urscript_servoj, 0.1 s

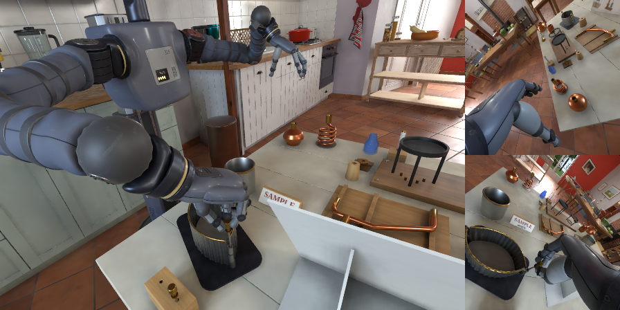R joints 73 65 -76 73 120 -63 -63, 581 -383 894, 5 7 -100, 49 87 8, 4, tips 15 36 124, 24 55 125, 6 56 125, -10 43 57, -22 41 51. L joints 58 61 -36 129 62 -97 51, 473 264 1019, 0 0 -100, -100 0 0, 96, tips 15 12 123, 21 -106 124, 4 -106 125, -12 -107 122, -28 -104 102. Torso joints 641. Camera 757 -617 1181, -47 74 -48, 87 49 -9
servoj([1.2780, 1.1324, -1.3277, 1.2788, 2.0881, -1.0975, -1.0991]) # right
rq_move(244) # right
set_thumb([0.015, 0.036, 0.124]) # right
set_index([0.024, 0.055, 0.125]) # right
set_middle([0.006, 0.056, 0.125]) # right
set_ring([-0.010, 0.043, 0.057]) # right
set_little([-0.022, 0.041, 0.051]) # right
servoj([1.0080, 1.0706, -0.6301, 2.2531, 1.0739, -1.7013, 0.8940]) # left
rq_move(0) # left
set_thumb([0.015, 0.012, 0.123]) # left
set_index([0.021, -0.106, 0.124]) # left
set_middle([0.004, -0.106, 0.125]) # left
set_ring([-0.012, -0.107, 0.122]) # left
set_little([-0.028, -0.104, 0.102]) # left
set_torso([0.641])

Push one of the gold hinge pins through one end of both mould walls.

servoj([1.2668, 1.1295, -1.3268, 1.2746, 2.0894, -1.0893, -1.1078]) # right
rq_move(255) # right
set_thumb([0.015, 0.044, 0.122]) # right
set_index([0.023, 0.051, 0.124]) # right
set_middle([0.006, 0.053, 0.123]) # right
set_ring([-0.010, 0.042, 0.057]) # right
